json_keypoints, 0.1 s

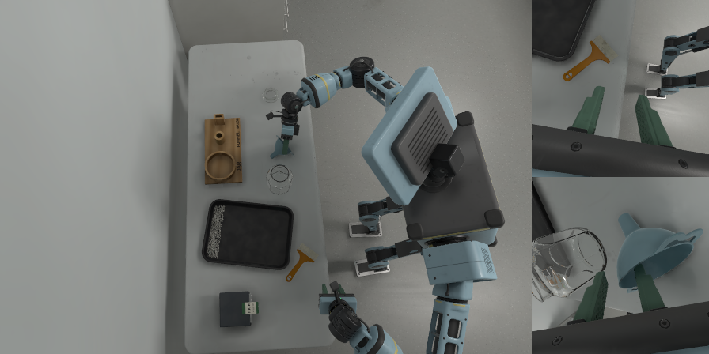R 492 -319 67, 15 60 -79, -19 -77 -61, 34. L 401 268 205, -3 -55 -83, -100 8 -2, 40. Base. Camera 617 352 1562, -2 -35 -94, -100 9 -1
{"right": {"points": [473.7, -390.3, 161.2, 497.1, -298.1, 83.2, 487.0, -339.6, 49.9]}, "left": {"points": [403.7, 334.6, 304.6, 370.7, 270.6, 204.0, 430.7, 265.7, 205.5]}, "base": [0.0, 0.0, 0.000]}

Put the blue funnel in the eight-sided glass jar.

{"right": {"points": [473.5, -389.4, 161.6, 494.0, -310.9, 72.6, 490.3, -326.4, 60.3]}, "left": {"points": [404.0, 334.5, 304.5, 371.0, 270.5, 203.9, 430.9, 265.6, 205.4]}}
